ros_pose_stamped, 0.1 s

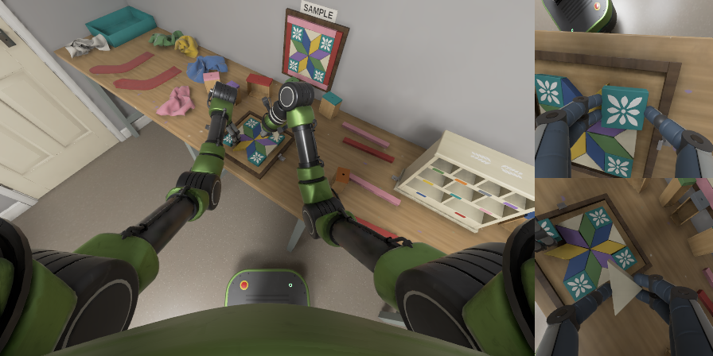R 649 -31 162, 48 -6 -87, 40 -87 29, 28, tips 0 -23 145, 12 22 146, -12 22 146. L 708 169 52, -11 -15 -98, 59 79 -19, 54, tips 0 36 145, 12 -36 147, -12 -36 147. Base. Head 0 60. Camera 102 0 747, 50 0 -87, 0 -100 0
right_pose: {position: {x: 0.6489, y: -0.0306, z: 0.1624}, orientation: {x: 0.938, y: 0.238, z: 0.234, w: 0.093}}
right_gripper: {position: 0.0277}
right_thumb: {thumb_x: 0.0000, thumb_y: -0.0229, thumb_z: 0.1452}
right_index: {index_x: 0.0115, index_y: 0.0217, index_z: 0.1464}
right_middle: {middle_x: -0.0115, middle_y: 0.0221, middle_z: 0.1459}
left_pose: {position: {x: 0.7080, y: 0.1689, z: 0.0516}, orientation: {x: -0.313, y: -0.945, z: 0.090, w: 0.031}}
left_gripper: {position: 0.0545}
left_thumb: {thumb_x: 0.0000, thumb_y: 0.0356, thumb_z: 0.1450}
left_index: {index_x: 0.0115, index_y: -0.0360, index_z: 0.1467}
left_middle: {middle_x: -0.0115, middle_y: -0.0359, middle_z: 0.1465}
base: {forward: 0.0000, left: 0.0000, turn_left: 0.000}
head: {pan: 0.000, tilt: 1.046}

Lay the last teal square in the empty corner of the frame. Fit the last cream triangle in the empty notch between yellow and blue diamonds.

right_pose: {position: {x: 0.6490, y: -0.0304, z: 0.1623}, orientation: {x: 0.938, y: 0.238, z: 0.234, w: 0.093}}
right_gripper: {position: 0.0132}
right_thumb: {thumb_x: 0.0000, thumb_y: -0.0138, thumb_z: 0.1423}
right_index: {index_x: 0.0115, index_y: 0.0143, index_z: 0.1445}
right_middle: {middle_x: -0.0115, middle_y: 0.0137, middle_z: 0.1433}
left_pose: {position: {x: 0.7093, y: 0.1701, z: 0.0446}, orientation: {x: -0.309, y: -0.946, z: 0.094, w: 0.029}}
left_gripper: {position: 0.0395}
left_thumb: {thumb_x: 0.0000, thumb_y: 0.0263, thumb_z: 0.1434}
left_index: {index_x: 0.0115, index_y: -0.0278, index_z: 0.1458}
left_middle: {middle_x: -0.0115, middle_y: -0.0272, middle_z: 0.1455}
base: {forward: -0.0001, left: -0.0001, turn_left: 0.000}
head: {pan: 0.003, tilt: 1.046}
